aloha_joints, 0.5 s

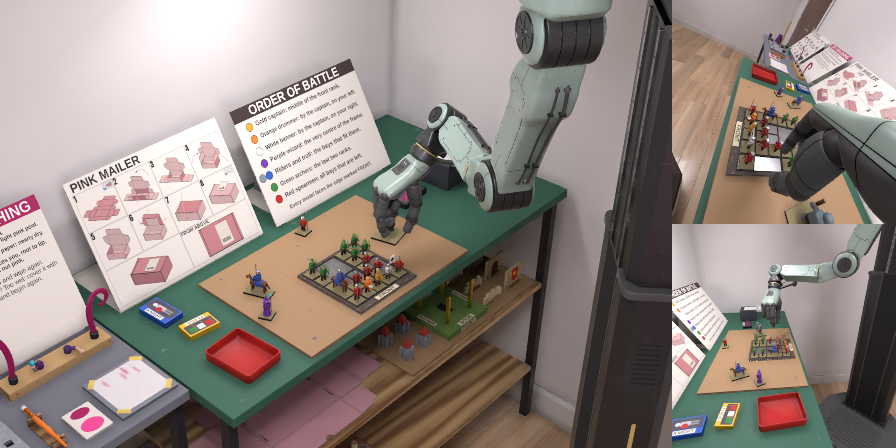R joints 72 17 72 39 -99 -93, 338 -378 107, 1 11 -99, 90 43 5, 20, tips 19 29 148, 20 84 150, 8 53 87, -13 48 79. Torso joints 830. Base. Camera 287 1518 1370, 8 -83 -55, -100 -9 -1
[1.255, 0.304, 1.256, 0.687, -1.726, -1.623, 0.18, 0.019, 0.029, 0.148, 0.020, 0.084, 0.150, 0.008, 0.053, 0.087, -0.013, 0.048, 0.079, 0.830, 0.000, 0.000, 0.000]

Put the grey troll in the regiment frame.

[1.264, 0.163, 1.456, 0.620, -1.245, -1.242, 0.18, 0.019, 0.028, 0.148, 0.020, 0.083, 0.150, 0.008, 0.053, 0.089, -0.013, 0.048, 0.079, 0.830, 0.000, 0.000, 0.000]
